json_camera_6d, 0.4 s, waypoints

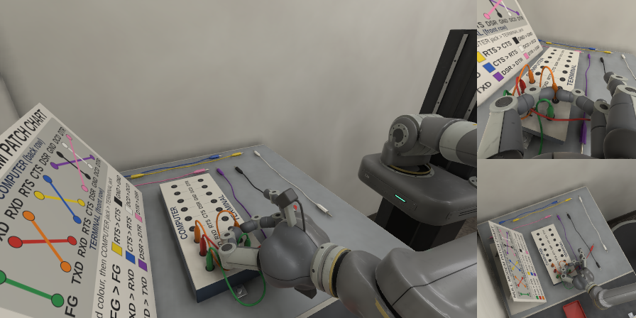R 3 132 450, -62 -4 78, 76 -30 58, 2, tips 0 -16 161, 30 95 176, 0 9 159, -30 96 176. Base. Camera 1213, 1 -89 -46
{"arm": {"position": [0.003, 0.132, 0.450], "rotation": [-0.213, -0.953, -0.214, 0.756, -0.300, 0.582], "gripper": 0.002, "thumb": [0.000, -0.016, 0.161], "index": [0.030, 0.095, 0.176], "middle": [0.000, 0.009, 0.159], "ring": [-0.030, 0.096, 0.176]}, "base": [0.000, 0.000, 0.000]}

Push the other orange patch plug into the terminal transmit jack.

{"arm": {"position": [0.003, 0.146, 0.458], "rotation": [-0.224, -0.950, -0.219, 0.753, -0.311, 0.580], "gripper": 0.000, "thumb": [0.000, 0.010, 0.141], "index": [0.030, 0.095, 0.176], "middle": [0.000, -0.022, 0.135], "ring": [-0.030, 0.096, 0.176]}, "base": [0.000, 0.000, -0.001]}
